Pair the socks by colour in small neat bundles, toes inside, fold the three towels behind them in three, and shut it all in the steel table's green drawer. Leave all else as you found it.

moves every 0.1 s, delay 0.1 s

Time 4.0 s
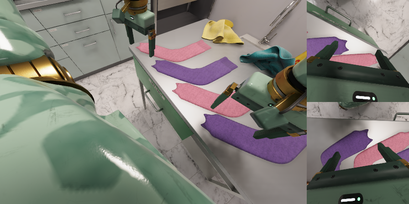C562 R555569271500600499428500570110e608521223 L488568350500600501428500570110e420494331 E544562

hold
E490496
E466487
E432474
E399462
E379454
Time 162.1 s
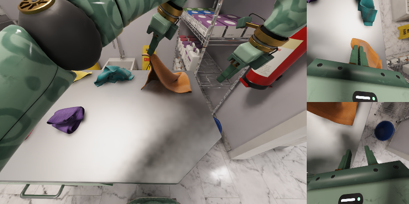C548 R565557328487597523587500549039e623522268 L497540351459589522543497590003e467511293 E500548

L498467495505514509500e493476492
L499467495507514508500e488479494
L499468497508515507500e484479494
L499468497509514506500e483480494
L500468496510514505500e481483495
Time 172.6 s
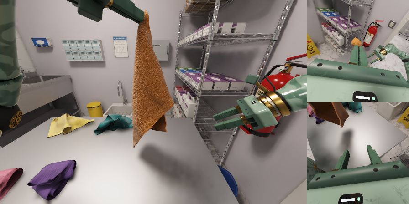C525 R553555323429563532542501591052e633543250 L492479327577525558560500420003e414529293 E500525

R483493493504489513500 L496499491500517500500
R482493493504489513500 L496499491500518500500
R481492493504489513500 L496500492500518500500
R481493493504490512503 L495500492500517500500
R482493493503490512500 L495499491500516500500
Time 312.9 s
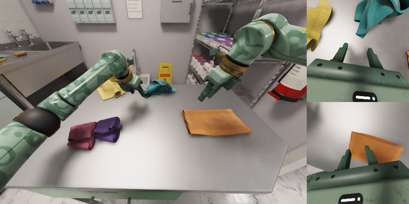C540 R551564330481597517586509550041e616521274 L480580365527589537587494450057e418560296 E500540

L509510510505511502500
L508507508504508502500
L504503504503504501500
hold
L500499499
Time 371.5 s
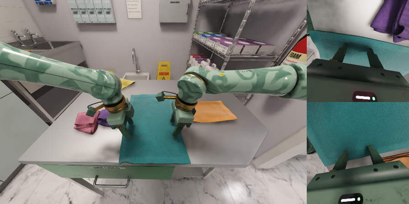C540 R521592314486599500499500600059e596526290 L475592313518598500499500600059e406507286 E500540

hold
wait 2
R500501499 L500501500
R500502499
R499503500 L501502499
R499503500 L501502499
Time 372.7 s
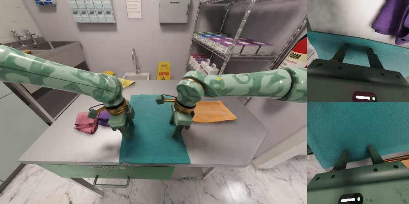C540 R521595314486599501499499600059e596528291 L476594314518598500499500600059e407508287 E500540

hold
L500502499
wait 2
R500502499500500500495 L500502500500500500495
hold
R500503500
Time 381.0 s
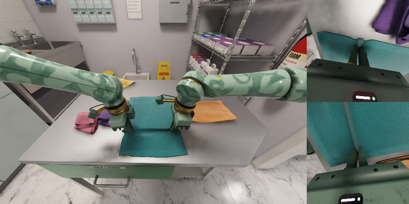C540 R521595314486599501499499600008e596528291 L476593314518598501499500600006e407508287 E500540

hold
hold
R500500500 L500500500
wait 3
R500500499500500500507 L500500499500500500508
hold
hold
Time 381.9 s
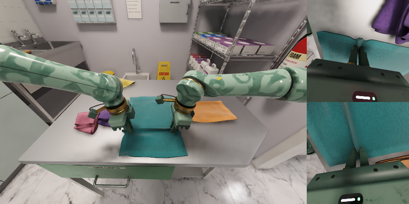C540 R521594314486599500499499600015e596528291 L476593314518598500499500600011e407508287 E500540

R500500500
R500500500500500500493 L500500500500500500493
R500500500500500500493 L500500500500500500493
hold
hold
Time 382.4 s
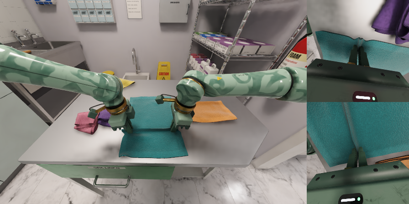C540 R521594314486599500499500600007e596528291 L476593314518598500499500600006e407508287 E500540

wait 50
R500495499 L500495499
R501489500 L499489499
R501481500 L499481500
R501475499 L499475500
R501471499 L499472500
R501471499 L499471499
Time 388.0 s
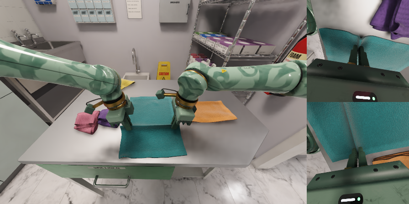C540 R521587314486599500499499600006e597524290 L475586314518598500499500600006e405505284 E500540

R501469498499500500500 L500469498e495492492
R500467497 L500467497e497493493
R500469494 L500469495
R500473491 L500473492499501500500
R501482488 L500482488
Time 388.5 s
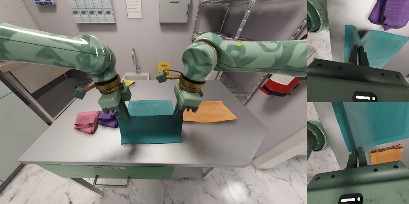C540 R521572313486599500499500600006e597516287 L475570313518598501499500600006e403500280 E500540

R501490484499500500500 L500490484499500500500e496499496
R501496477498500500500 L500495477498500501500e492503497
R500497471498500500500 L500497471e492501495
R500498468498500499500 L500498468498500500500e494496492
R501499467498500499500 L501498468498500500500
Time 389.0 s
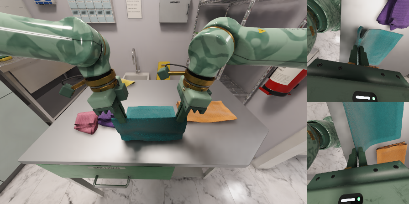C540 R521566303486599498499502600006e599513285 L475565303517599498499502600006e400499277 E500540

R501500469497500500500 L500500469497500500500e494499494
R500501471 L500501471497500500500e493505498
R500501474498499500500 L500501474e494504498
R500501476498499500500 L500501476498500500500
R501501480498500500500 L500501480
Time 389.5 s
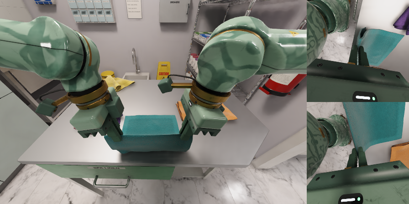C540 R521566288486599495499505600006e601513283 L475565287517598495499505600006e397498274 E500540

R501501485 L500501485
R500501492 L500500492499500500500
L500500497
R500500499
hold
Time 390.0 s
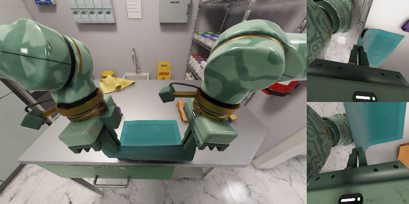C540 R521567282486599494499506600006e602513283 L476566281518598493499507600006e396498273 E500540

hold
hold
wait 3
R500499490499500500500 L500499490
R500498481497500500500 L500499481499500500500e498500498
R500498476497500500500 L500498476498500500500e497503500
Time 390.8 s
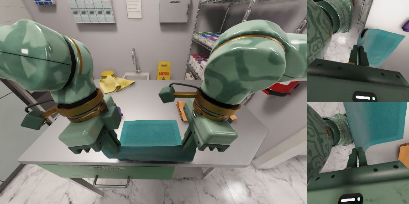C540 R521567280486599493499507600006e602513283 L476566280518598493499507600006e396498272 E500540

R500498478496500499500 L500499478497500500500e498503501
R500499487495500500500 L500499487497500500500
R501500497494500500500 L500500497496500500500
R501500509494500500500 L500500509496500500500
R500501518494500500500 L500501518495500499500
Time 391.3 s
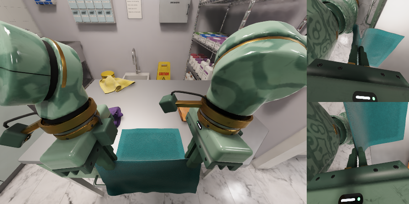C540 R521566273486598486499514599006e602514284 L476566272518598489499512599006e395499273 E500540

R499501524494500501500 L500501524495500499500
R500501527494500501500 L499501527495500499500
R501502526494501501500 L500502526496500499500
R500503523494501500500 L500503523496500499500
R500504521493500500500 L499504521496500499500
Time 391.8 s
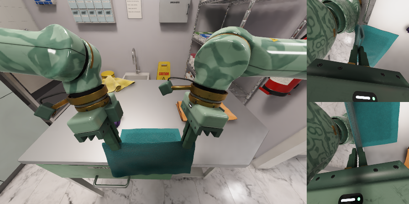C540 R521567285485595474499526597006e601518285 L476566284519596480499521598006e396505277 E500540

R500505520493500501500 L499506521495500499500
R500508519493500501500 L500508520495499498500
R500509519493501500500 L500509518495499498500
R500510518493501500500 L499509517495499498500
R499510517493500501500 L499510517495499499500
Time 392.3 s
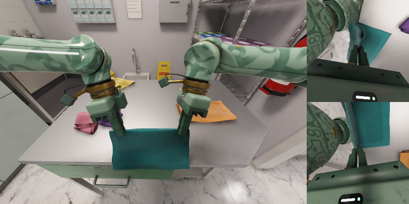C540 R521571295483591462499539592006e597522289 L476570295522593471499530595006e397511282 E500540

R500512516494500501500 L499512517496499499500
R500513516494500501500 L499514516495500498500e506510508
R500515515494501500500 L500515515495500498500e507512509
R500516515495501500500 L500515515495499498500e507513509
R500516514495500500500 L500516513495499499500
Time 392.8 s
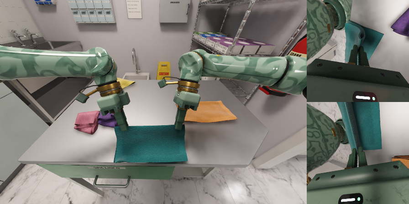C540 R521577304482585451499550587006e592527293 L475577304525589462500539592006e401517287 E500540

R500516512496500500500 L500516512495499499500
R500516511497500500500 L500516511496499499500
R501515509497500500500 L500514509496500499500e504519507
R501512507497500500500 L500512506497500500500e504516506
R500509505 L499510504498500500500e502513504
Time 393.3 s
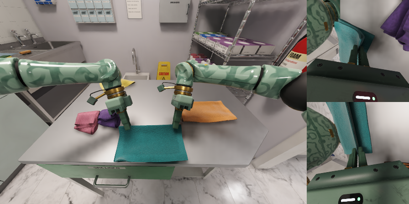C540 R521586311481581444499557582006e587532296 L475585311527585455500547588006e404525292 E500540

R500504502 L500504502
hold
hold
hold
R500500505500500500512 L499501505501499500512
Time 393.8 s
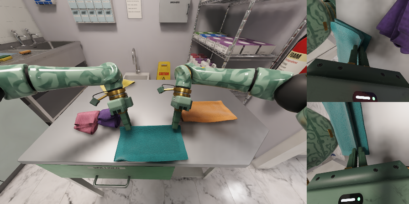C540 R521588312481580443499558582006e586533296 L475587312528584453500549587006e405528293 E500540

R501500512500500500519 L499501512502499500519e502507502
R500498522 L500499521e509510506
R500495528501501500506 L501497527501500500506e514513508
R501492524505504499500 L500494524505503500500e513506507
R501489515510506498507 L499490517509507501507e508498503
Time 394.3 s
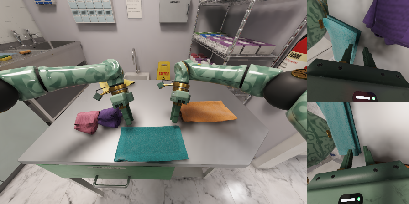C540 R521587322481581444500557582031e580533298 L475587321528585455499547588031e408532295 E500540

R504484509514509498500 L499484511512510501500e504490500
R506479507515510498507 L500480509513511501507
R508476506516511499500 L500477508514511501500
R508476505515511498505 L499477507514512501505
R507479505514511498500 L499480506514512501500
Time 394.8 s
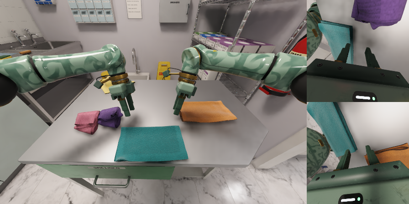C540 R524578327476592470517534592050e588526294 L475578327520594471516526595050e411528295 E500540

R506483506513510498500 L499483506513512501500
R506486505509511499500e515489489 L499487506512513502500
R506488504505512500500 L499489506511515502500
R505490503503513500500 L498490506510516503500
R504490503503513500500 L498491506510515503500
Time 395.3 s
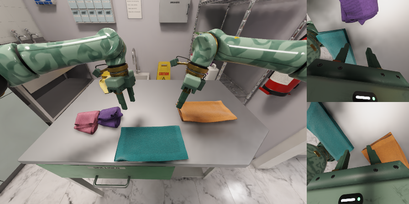C540 R527570330475596491537518591050e596520289 L474570331512599489539506592050e410523294 E500540

R505490503503513500500 L498491505510515503500
R505491503503513500500 L498491505510515503500
R505492503504513500500 L498491506510515503500
R504492503504512500500 L498492506510515503500
R504492503503512500500 L497493505511516503500
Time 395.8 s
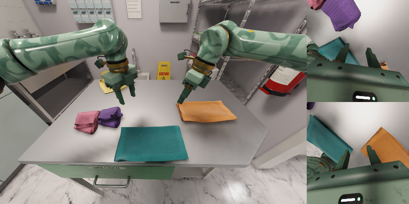C540 R530566332474597503557513581050e601518286 L473566334505600504563493578050e410522294 E500540

R504492503503513500500 L497493505511516503500
R504493503503513500500 L497494505510515503500
R504494503503512500500 L498494505510515503500
R504495502503512500500 L498495505510515503500
R504496502503513500500 L498496504510515502500
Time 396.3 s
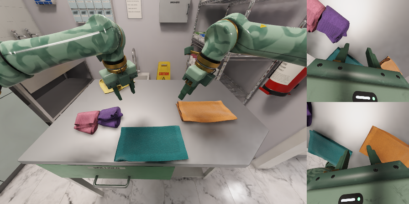C540 R532563334476596514574509566050e603517283 L472563337503597522582485555050e407524293 E500540

R503497502503512500500 L498497503509514502500
R502498502503510500500 L498497503509512502500
R502498501503508500500 L498498502507510502500
R502499500502507500500 L499499501505508502500
L500499501503504501500
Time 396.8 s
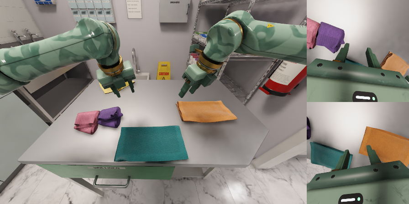C540 R533562335480595523585506552050e605516282 L471562339506593535593482533050e403528292 E500540

hold
hold
hold
B501503500
L500499499 B503511500
B507524499
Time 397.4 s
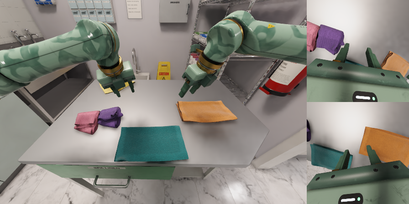C540 R533562335480595524587506550050e605516282 L471562339506593537594482530050e403529292 E500540

B510536499
B513547499
B516554499
B518560498
B518563498
